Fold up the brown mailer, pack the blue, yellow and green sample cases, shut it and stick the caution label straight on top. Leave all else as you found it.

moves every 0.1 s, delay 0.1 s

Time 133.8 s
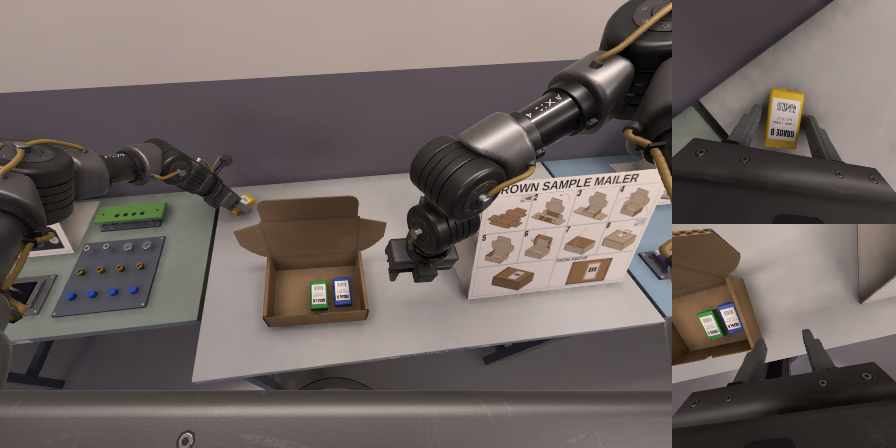C554 R540633314499600506600500508051e589533329 L428670391529591531574500432061e392571319 E500554

hold
hold
hold
hold
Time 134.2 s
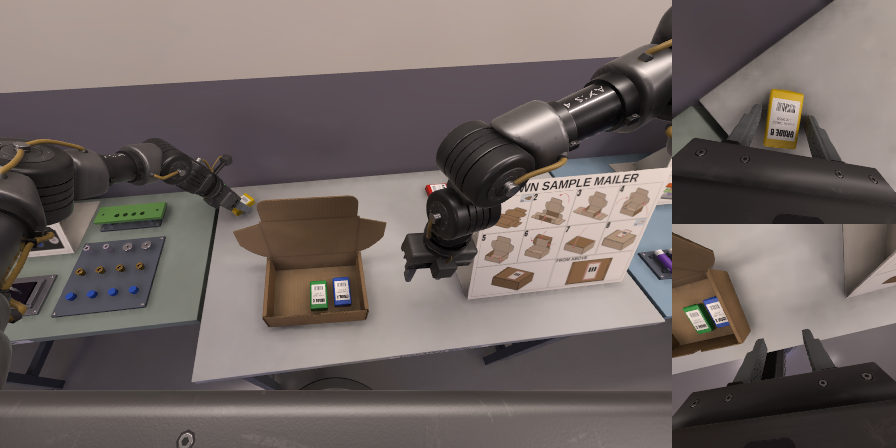C554 R545631313500600500600500508051e596532327 L428670391529591531574500432061e392571319 E500554

hold
R502500500
R502501501 L500499500
hold
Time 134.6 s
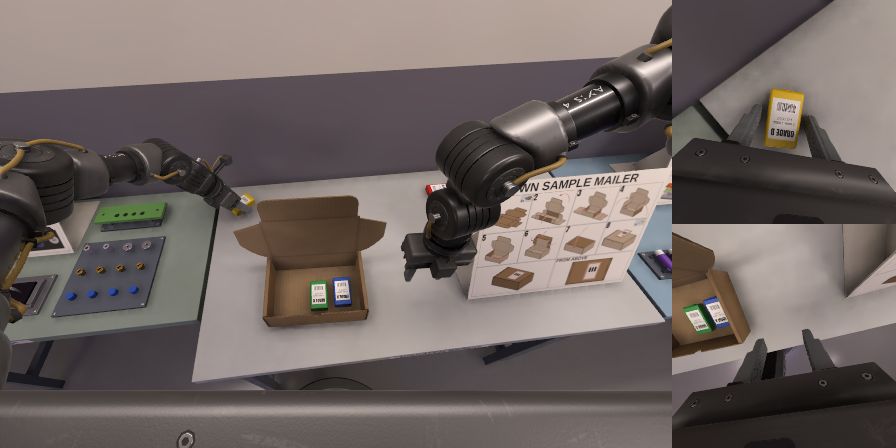C554 R545631313500600500600500508051e595532327 L428670391529591531574500432061e392571319 E500554

hold
hold
L500500499500500500477
hold
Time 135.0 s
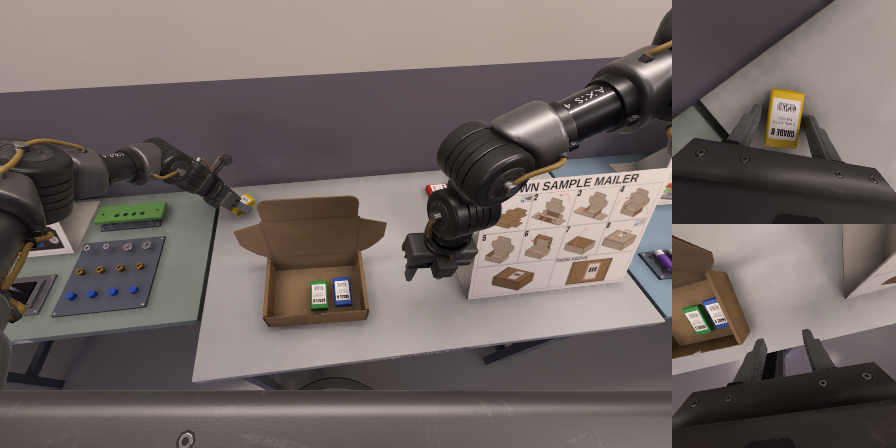C554 R546632313500600500600500508051e596532327 L428670391529591531574500432061e392571319 E500554

hold
L500500500
L500497500
L500480500
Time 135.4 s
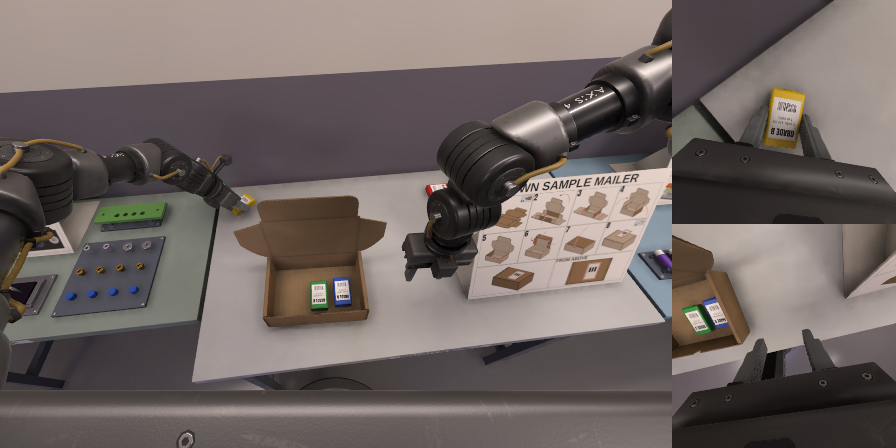C554 R546632313500600500600500508051e596532327 L428670391529591531574500432043e392571319 E500554

L501458501500499500490
L503442502500498500500
R500499499 L505439501500498500500
L507439503500496500500
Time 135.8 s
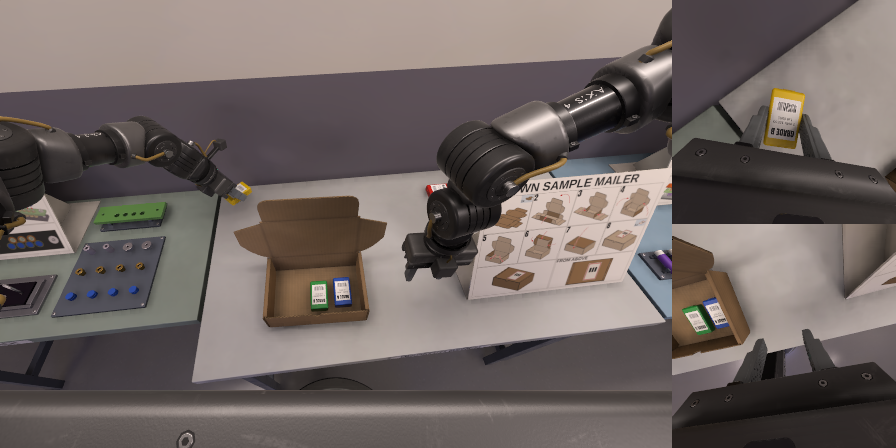C554 R546632313500600500600500508051e596532327 L428654391528590532575500434043e388562318 E500554

L508441504499495500500
L509441506499494500500e502463501
L509441506500494500500e504461501
L509441505500494500500e506463501
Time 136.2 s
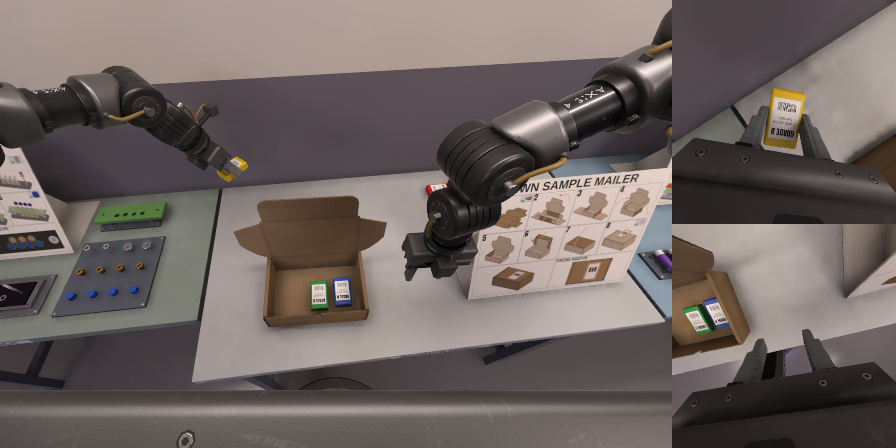C554 R546632313500600500600500508051e596532327 L431631393526591534579500439043e386548318 E500554

L510441505500493500500
L510441505500493500500
L509442505500494500500
L509442505499494500500
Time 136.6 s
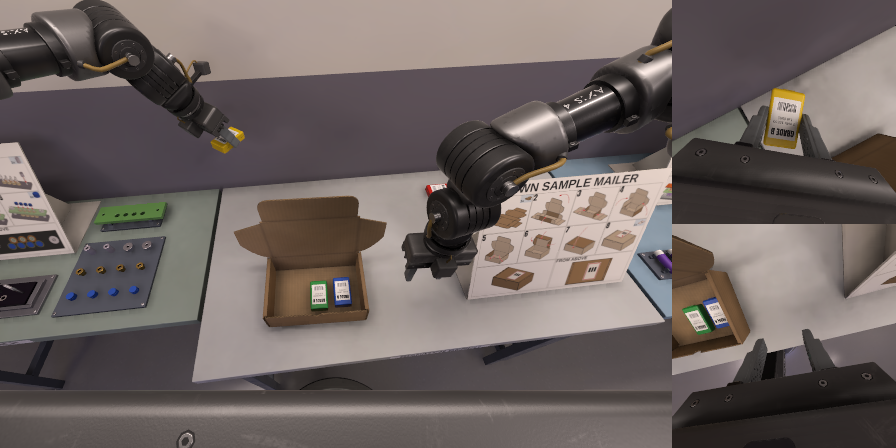C554 R546632313500600500600500508051e596532327 L435609395523590536584500447043e388534318 E500554

L511442503499493500500
L517449492499493500500
L523461477498493501500
L528477462497493501500
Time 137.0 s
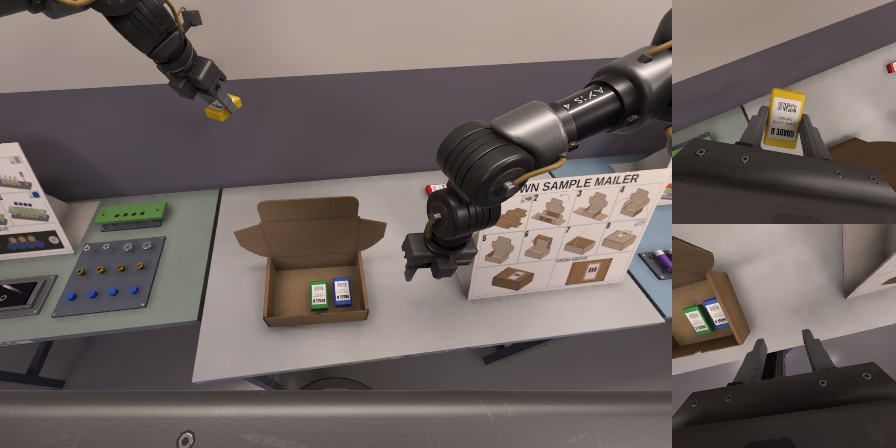C554 R546632313500600500600500508051e596532327 L440588394520591537589499454043e392522317 E500554

L530490454496493501500
L531498450495494500500e502488496
L531500450495494500500e506487498
L532501449495494500500e511480497
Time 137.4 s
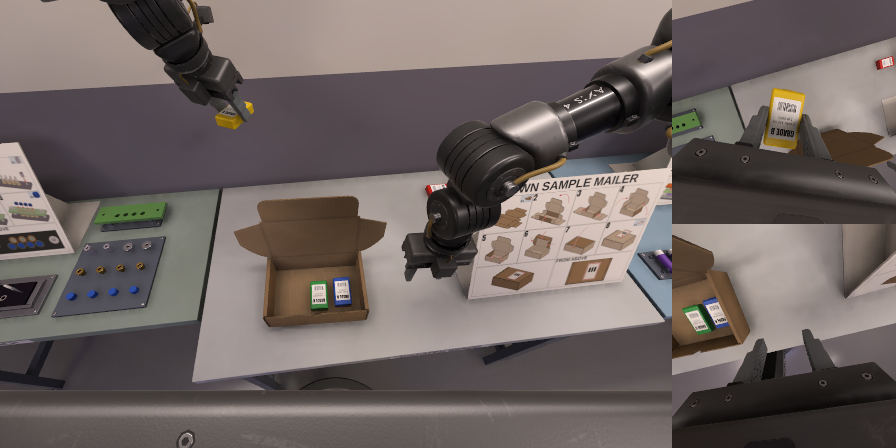C554 R546632313500600500600500508051e596532327 L451584377515593534593498463043e393516315 E500554

L533501448495494500500e516480498
L533500448495494500500e519480499
L533500448495494500500e523477498
L533501448495494500500e528476499
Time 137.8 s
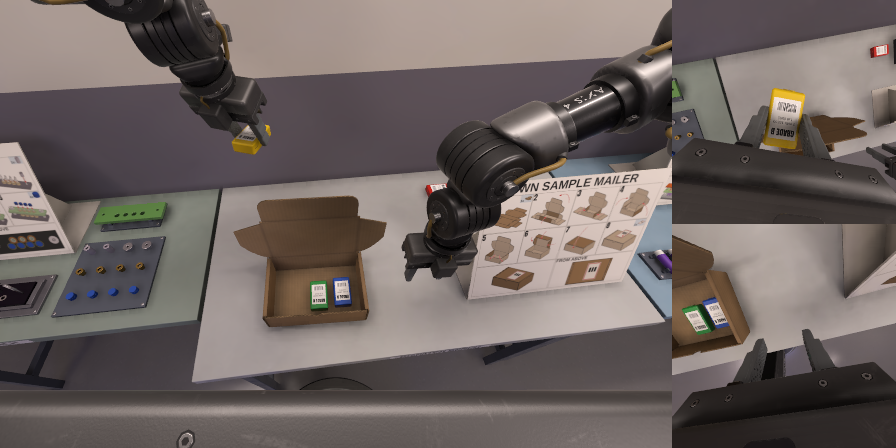C554 R545632313500600500600500508051e596532327 L464583358512594530596497471043e398509314 E500554

L532501448495494500500e531478499
L532501448495494500500
L532502448495494501500
L528511451497493501500
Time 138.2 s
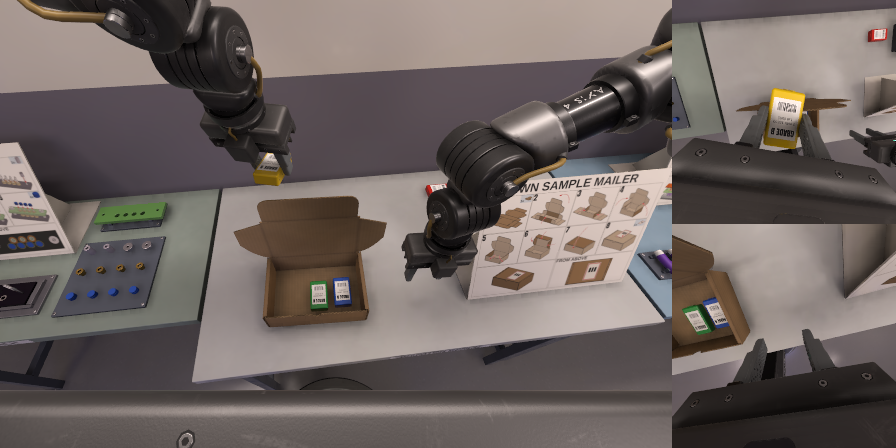C554 R546632313500600500600500508051e596532327 L476584338510596526598496479043e409500314 E500554

L522523456498493501500
L510539469501493500500
L499550481503493500500e531524519
L491556490505493501500e533526518
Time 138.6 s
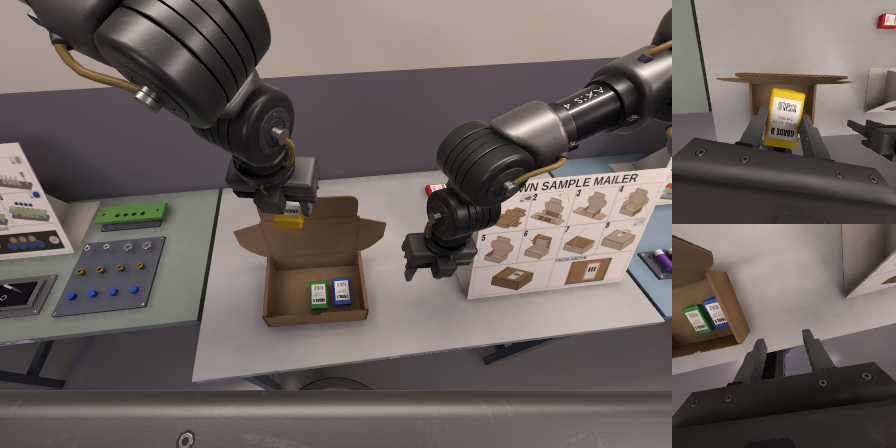C554 R545632313500600500600500508051e596532327 L483594323506596527599497489043e424500318 E500554

L489557492505494501500e538525515
L489557493506494501500e542532515
L490555492506493501500e542542516
L490556492506493501500e543551515
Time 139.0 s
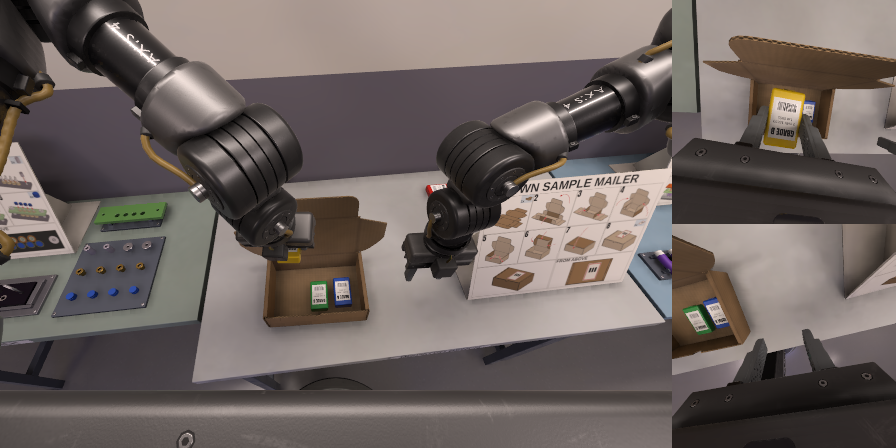C554 R546632313500600500600500508051e596532327 L479617320502594534600499498043e438511324 E500554

L489556493506494501500e541556512
L490557495505495501500e537559508
L493557495504496501500
L495558497503497501500
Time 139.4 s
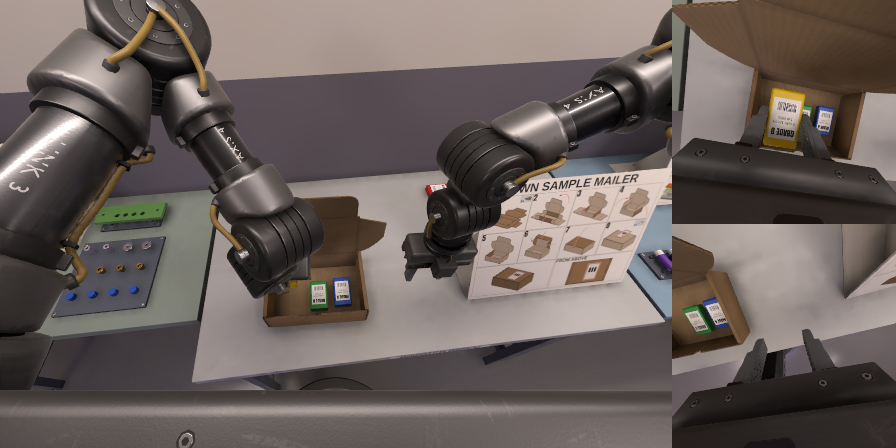C554 R546632313500600500600500508051e596532327 L475639318498591540600500506043e453533329 E500554

L498558498
L498553499
L499546500
L499534500e488537497
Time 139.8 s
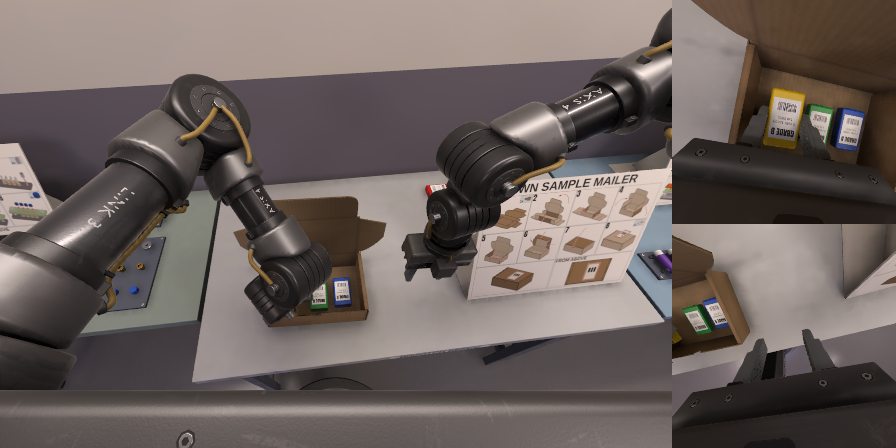C554 R545632313500600500600500508051e596533327 L474661317496591542600500507043e456557330 E500554

L500523500
L500511499
L500504500
hold
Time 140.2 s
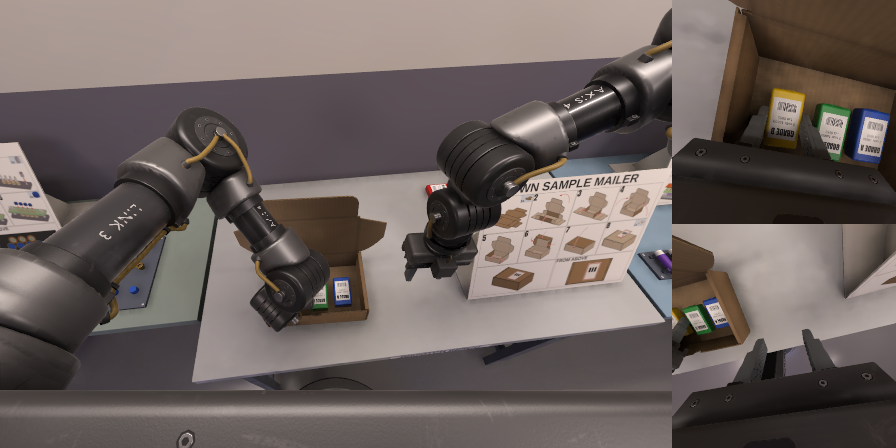C554 R546632313500600500600500508051e596532327 L474669317497591542600500507043e453567330 E500554

hold
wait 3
L499500499
hold
hold
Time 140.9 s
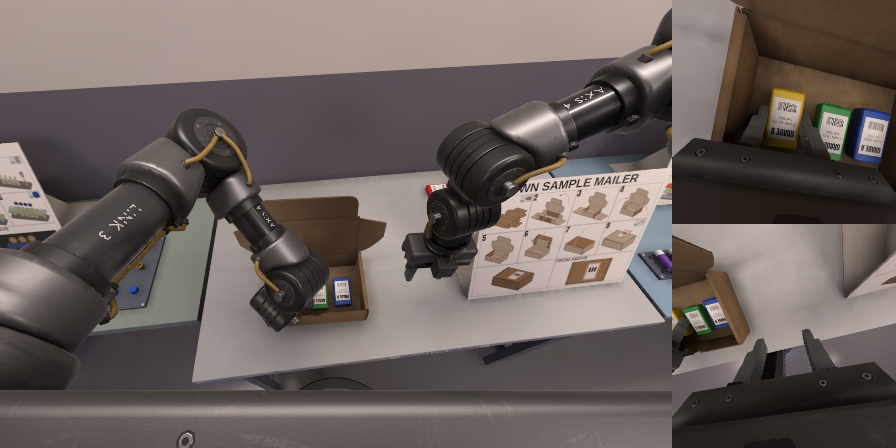C554 R545632313500600500600500508051e596532327 L474669317497591542600500507043e452567330 E500554

hold
R500500500500500500480 L500500500500500500510
L500500500500500500507
hold
hold
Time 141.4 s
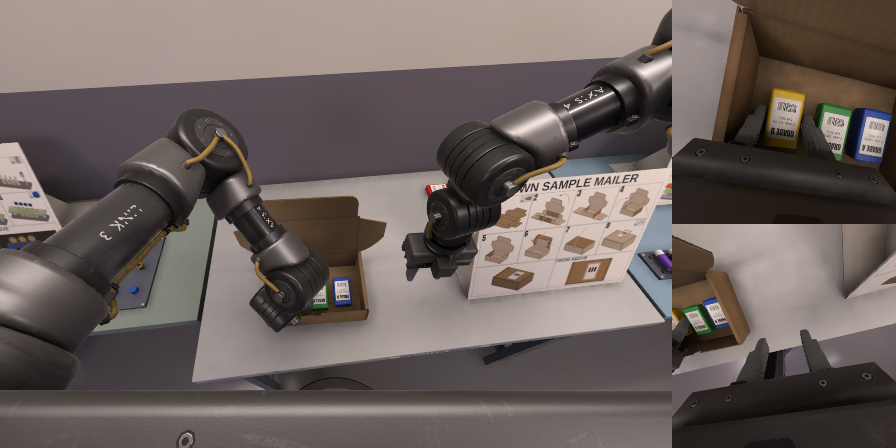C554 R546632313500600500600500508038e596532327 L474669317497591542600500507052e453567330 E500554

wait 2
L500498500
L500489500
L500478500
L500469500
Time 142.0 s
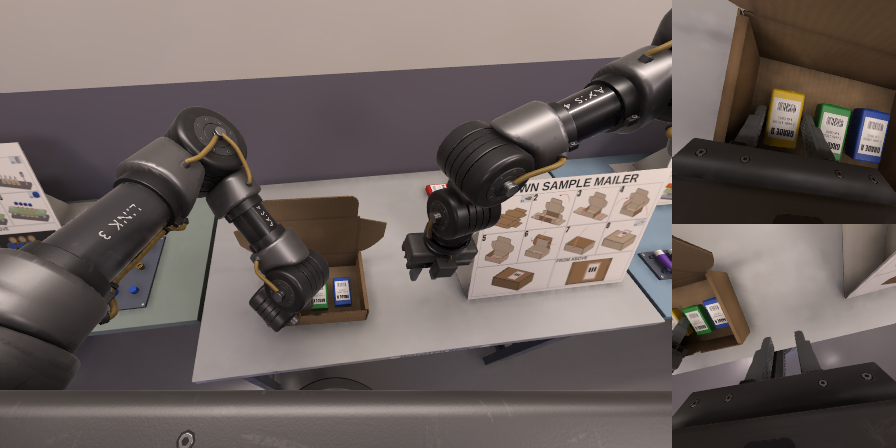C554 R546632313500600500600500508031e596532327 L474668317497591542600500507050e453566330 E500554

L500463500
L499454501499502501500e512445501
R499499500500499500500 L497447503498506502500e502432499
R496496505500491500500 L494446506496514503500e475433500
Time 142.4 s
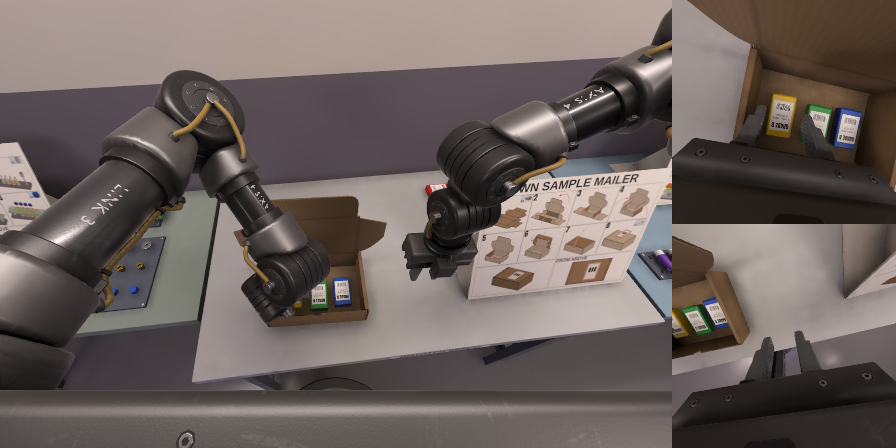C554 R546632313500600500600500508031e596532327 L474654317497591542600500507050e456552331 E500554

R491492510499482499500 L491450507494520505500
R487489515499476499500 L489455510493523505500
R485488516498474499500 L488458511492525505500e427465494
R486488516498474499500 L488460511492525505500
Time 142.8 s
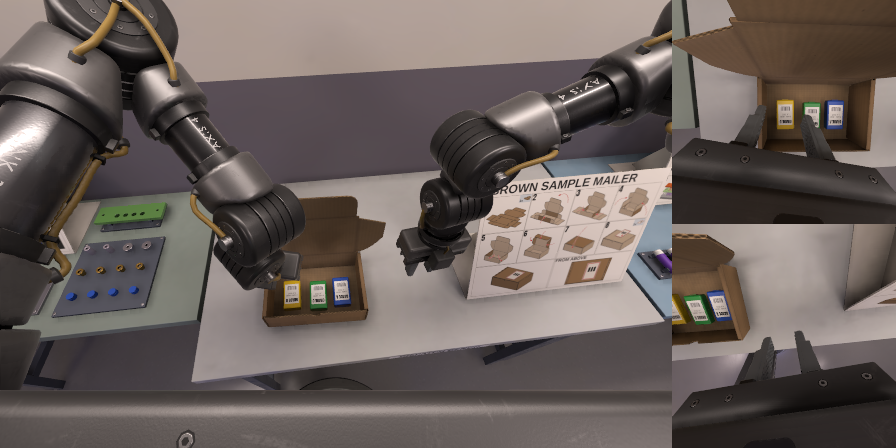C554 R543629316501600499596500527031e594530327 L471634320500593536598506484050e441529330 E500554

R488488516499474499500 L489461510492525506500
R489489516499475499500 L490461510493525506500
R489489515499475499500 L489461510493525506500
R488489515499475499500e485487500 L484464510493524506500
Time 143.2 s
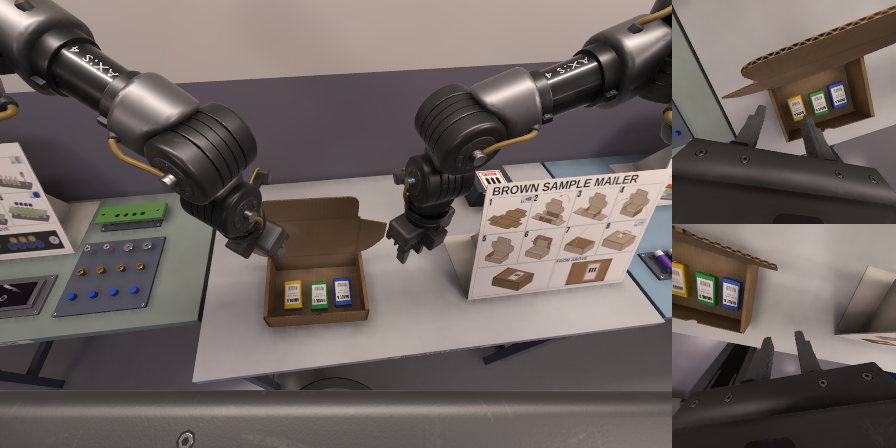C554 R538625323503600498581499558031e590527328 L467619324504597525587509451050e418518325 E500554

R487488516499474499500 L480467510492524506500
R487488516499474499500 L475470511492525505500
R487488516498474499500 L472473511493525505500
R488488516498474499500 L474480511493525506500
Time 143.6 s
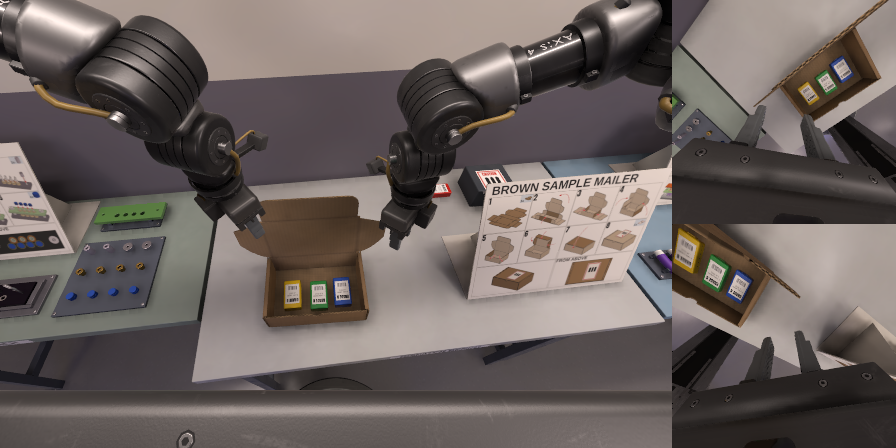C554 R533620329505600497557499582031e583522328 L460605328503599514566509425050e403509317 E500554

R488489515499475499500 L479490510493524506500e492492492
R488489515499475500500 L488504511492525506500
R488489516499474500500 L496517511493525506500
R488489516498474499500 L503529510493524506500
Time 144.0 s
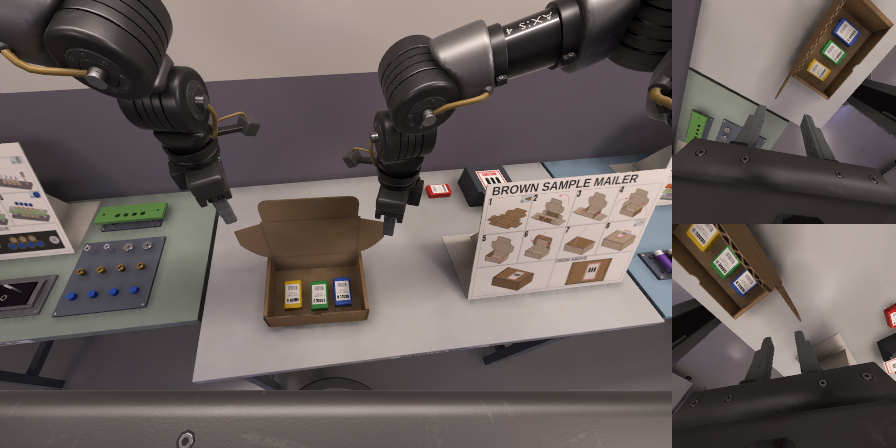C554 R528616335507600497525501597031e577518328 L451601332499600504537504407050e398507313 E500554

R489489516499475499500 L507533509494523506500
R492492511499483499500 L505525506496516504500
L503511503
hold
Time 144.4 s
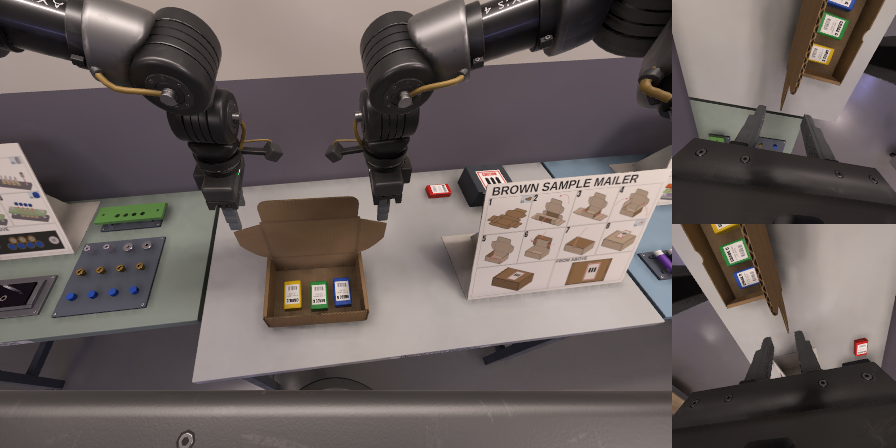C554 R524612340509600498494503600031e571515326 L453612335492600497508497400050e407514320 E500554

hold
hold
hold
hold
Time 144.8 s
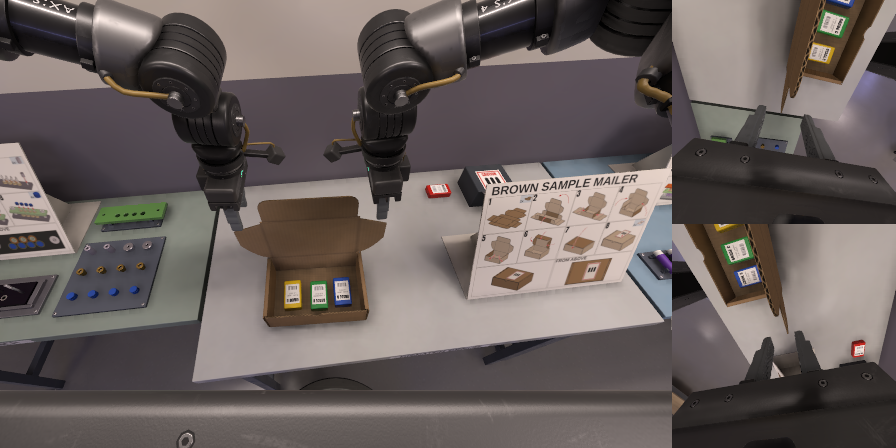C554 R524612341509600498493503600031e570515327 L453612336492600497507498400050e407514321 E500554

R499500501 L500500501
R499500500
hold
hold
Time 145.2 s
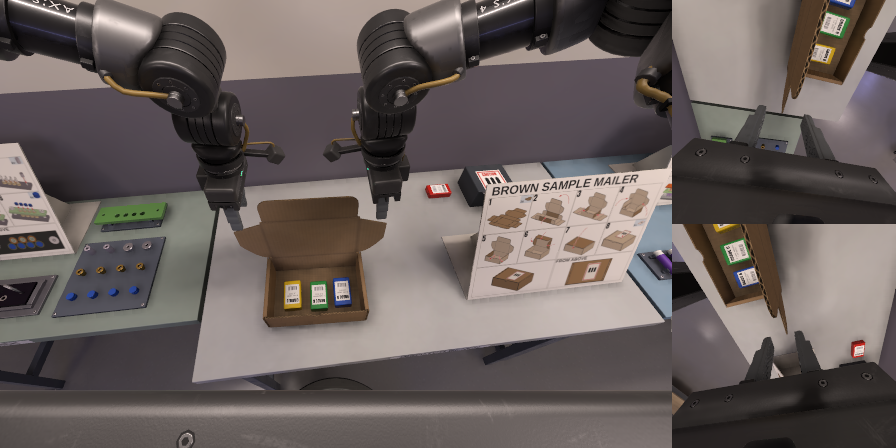C554 R523612341509600498493503600031e570515327 L453612336492600497507498400050e407514320 E500554

hold
R502516500 L499516500500500500480
R503531500501500500500e498519507 L498532499
R503538500e498523508 L497538499
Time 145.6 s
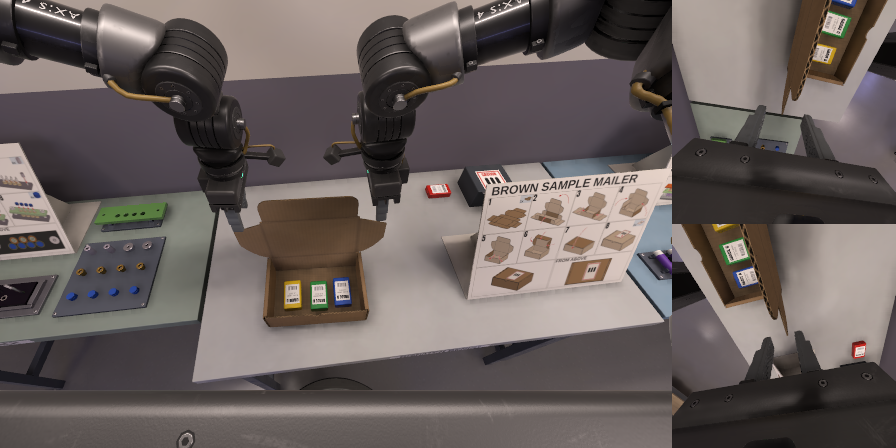C554 R524616341509600498493503600031e570516328 L452616336492600497507498400049e407515321 E500554

R502531501 L497531500
R502522500 L498522499
R502515498 L499515498
R501508498 L500508498
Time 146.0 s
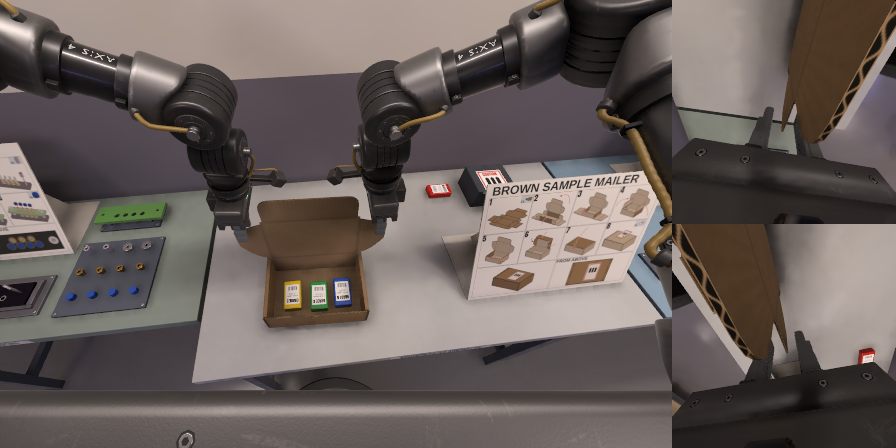C554 R525627340509600498493502600031e569524329 L452627335492600497507497400030e407524324 E500554

L500503499
hold
hold
hold
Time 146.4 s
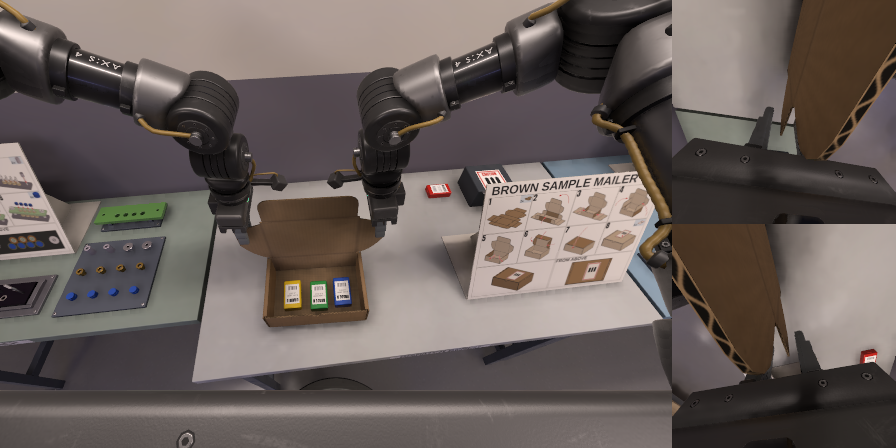C554 R525628340509600498493502600031e569526330 L451628335492600497507498400030e407526325 E500554

hold
R500499499 L500499499
hold
R500499500
hold
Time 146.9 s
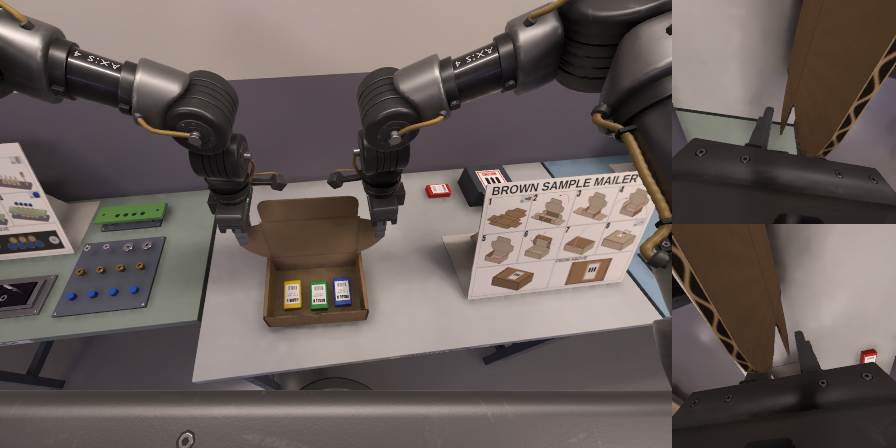C554 R525628340509600499493502600031e569526330 L451628335492600497507498400030e407526325 E500554

hold
R500500500500500500470 L500500499500500500470
hold
L500500500
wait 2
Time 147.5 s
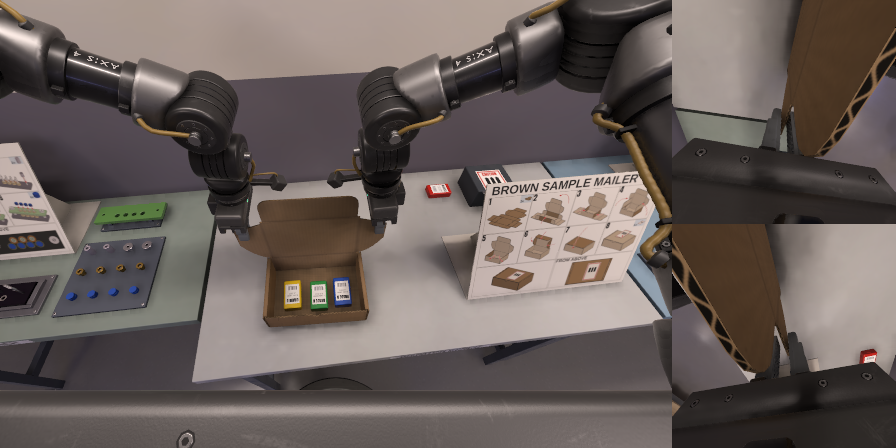C554 R525628340509600499493502600006e569525330 L451628335492600497507498400003e407526325 E500554

hold
R500500499500504500500 L501500499500496500500
R500500497500511500500 L502500497500488501500
R499500496501517500500 L503500496501482501500e503499501
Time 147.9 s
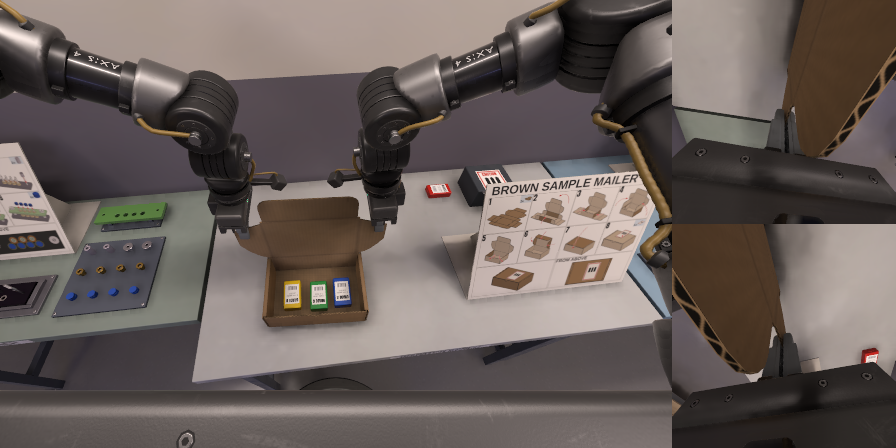C554 R525628340509600498496502600002e569526330 L451628335492600497510498401002e407526325 E500554

R499500495501520500500 L504500496501480501500
R499500495501521500500 L505500496501479500500
R498500495501521500500 L506500496500479500500
R498500496501521500500 L506500496500479500500
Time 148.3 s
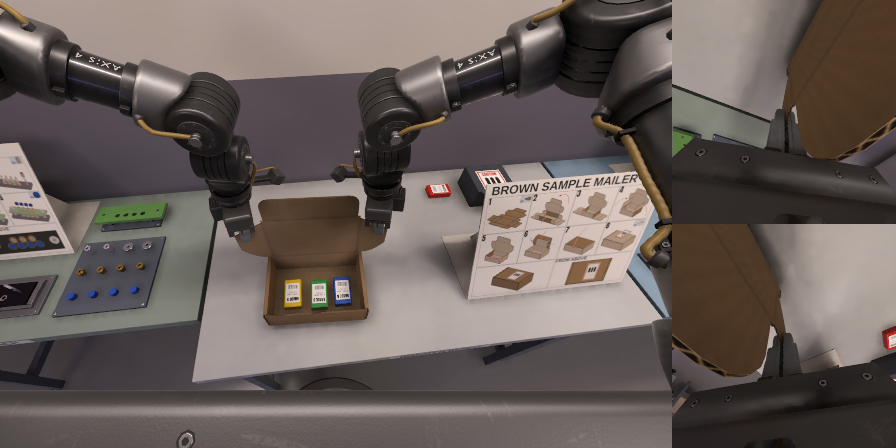C554 R525628338509600497522501598002e570527331 L452628333492600496536499407002e407526325 E500554

R498500497501521501500 L506500496501479500500
R498500498502522501500 L507500497501479500500
R497501498502521501500 L508501499501479500500
R497501499502521501500 L508501500501479500500
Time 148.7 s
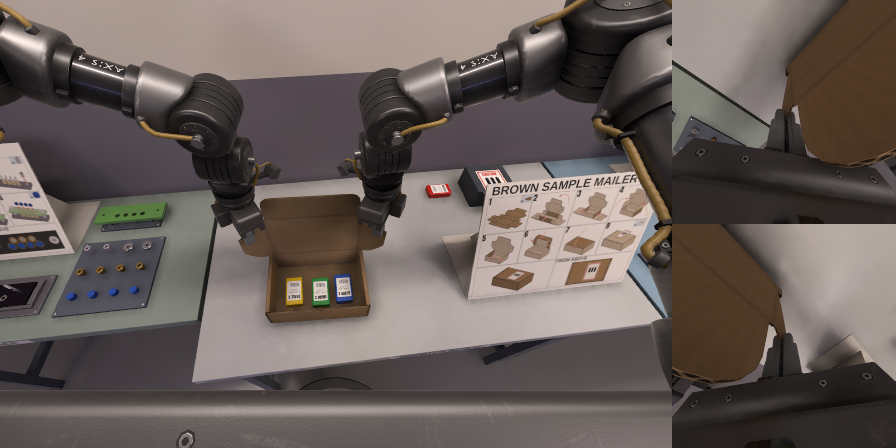C554 R524628337508600496549500587002e572529331 L454628332493600495560500420002e408528325 E500554

R496501500502521501500 L509501501502479499500
R496501502502521502500 L510501502502479499500e506502502
R496501502502521502500 L510501502502479499500
R496501502502520502500 L510501503502480499500
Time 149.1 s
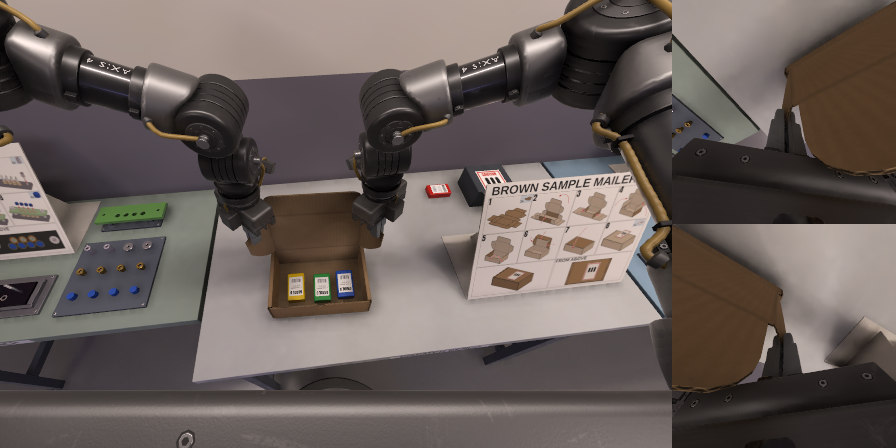C554 R524628337506600496571499571002e573531332 L457629332495600496580502440002e409529326 E500554

R496501501503520501500e502502500 L510501502502480499500
R496501501503520502500e503503500 L510501503502480499500
R495502502504521502500e502502500 L510502503503480498500
R495502504504521503500e505505501 L511502504504479498500
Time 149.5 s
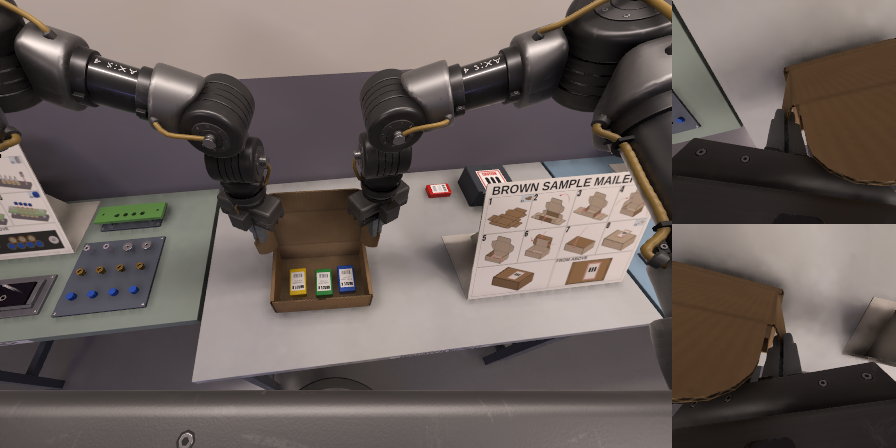C554 R522628337504600498587498549002e574532332 L461629334496600498593503464002e410530327 E500554

R495502504505520503500e505506501 L512502504504480498500
R496502504504520503500e505507501 L512502505504480497500
R495502504505520503500e503506501 L512503505504480497500
R495502504505519503500e501503500 L511503505505480497500
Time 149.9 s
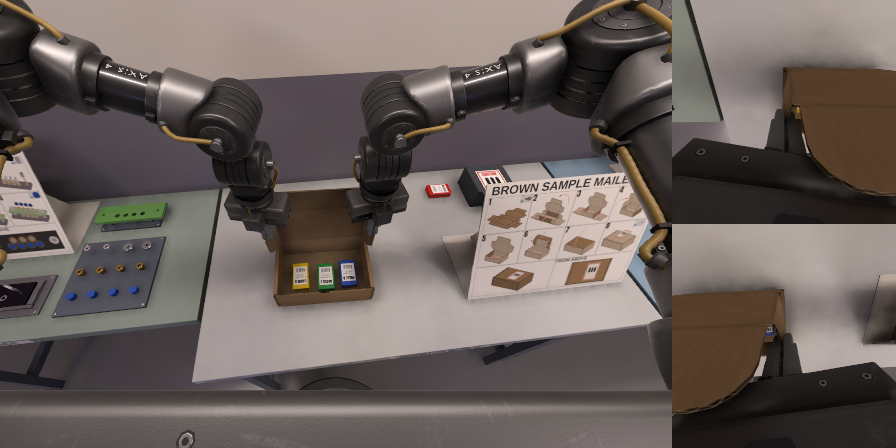C554 R521629339501600503597498523002e574534332 L465629335499600503600502491002e412532328 E500554

R496503505506519504500 L511504505506481497500
R499505508510516504500 L512506507509484498500
R503508511514510503500 L512509511514490499500
R507511513518504502500 L511512513518495500500
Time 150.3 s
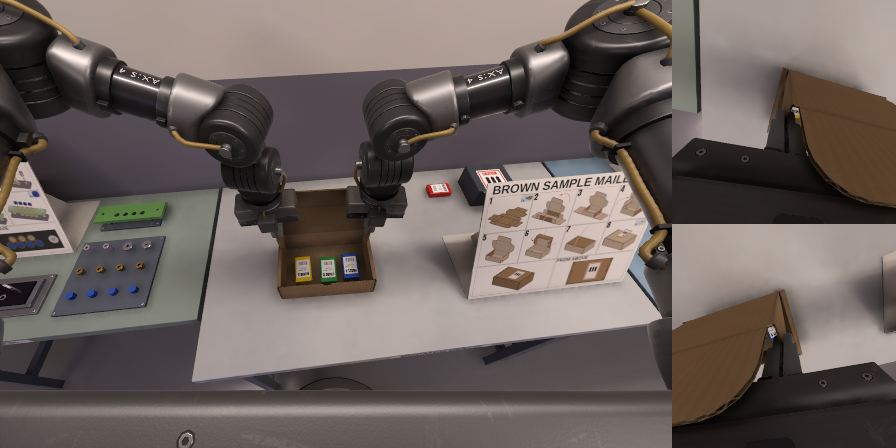C554 R520630341498599513600502500002e576535332 L469630338499599513599499515002e416533329 E500554

R509513512520501501500 L510514513520500501500
R509514511521499501500 L508516511520502502500
R507515508521498500500 L506517508520503502500e536515506
R506516504520498499500 L504518504520503503500e546515505
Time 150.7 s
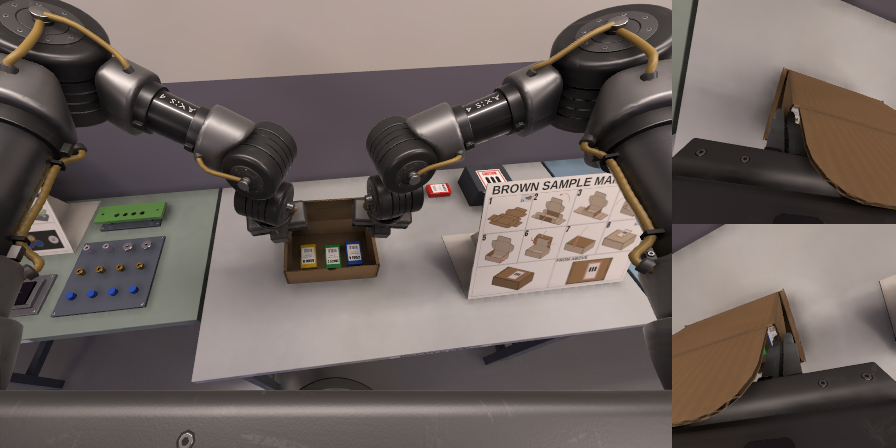C554 R523636346496592539600504499002e576539333 L472635343497592538599496515002e425537331 E500554

R505517499520498499500e469517503 L502519499520503503500e560515502
R503513496516498499500e467512501 L502516496516502502500e556513498
R501507496508498499500e477505500 L501509497509502501500e534508498
L500504498e510503499
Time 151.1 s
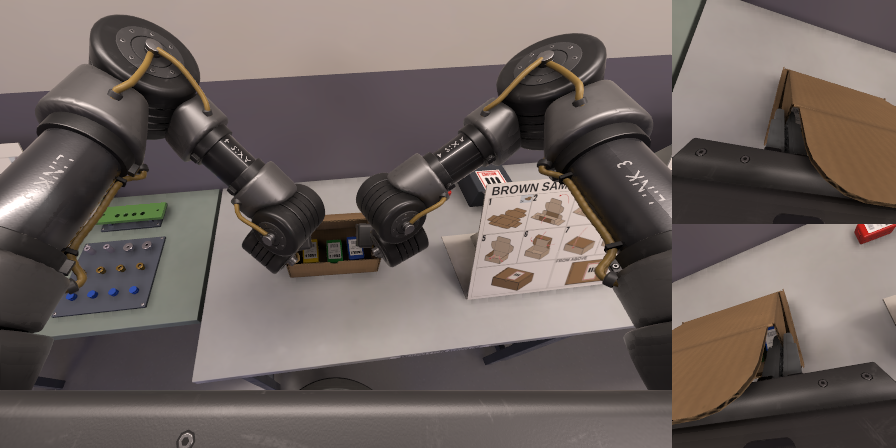C554 R524642346495580560600504503002e566547334 L473641342496580560599496512002e445542332 E500554

hold
hold
R499500500499500500500 L500502500499500500522
hold
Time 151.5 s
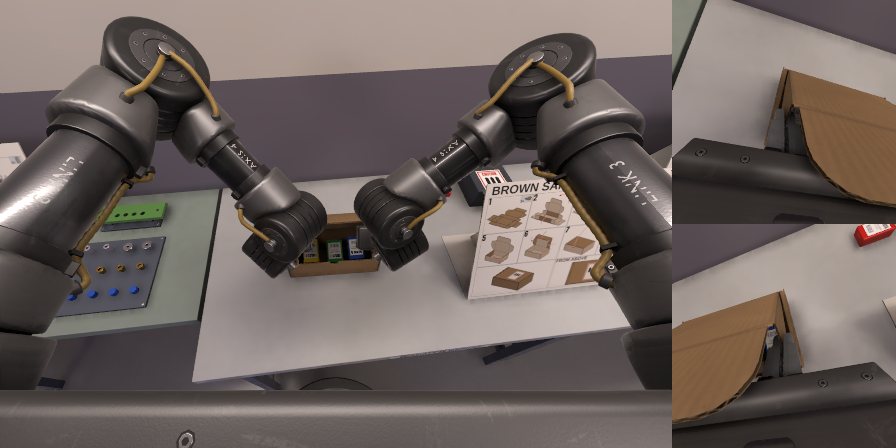C554 R525642346495579561600503503002e564547334 L473641342496579561599496512002e448543332 E500554

hold
L500501500500501500500
hold
hold
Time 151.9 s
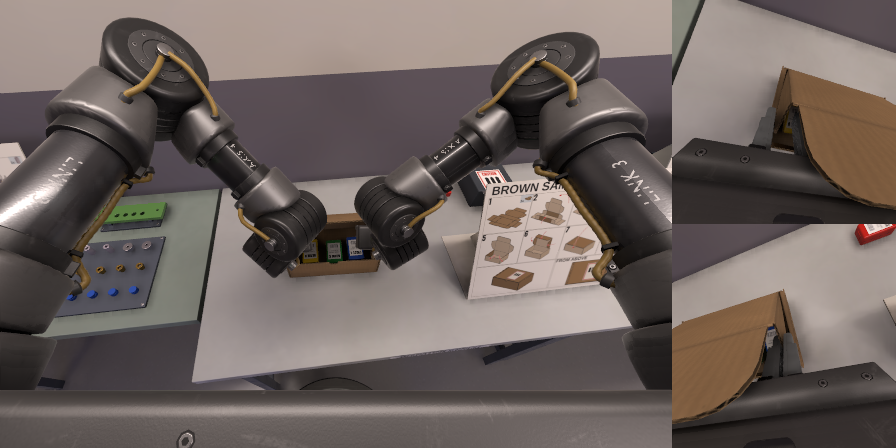C554 R524642345495580560600504503002e564546333 L474642342496580560599496511024e447543332 E500554

L499499499
L500493494e512487497
L500486490e522477494
L501481486e524474493
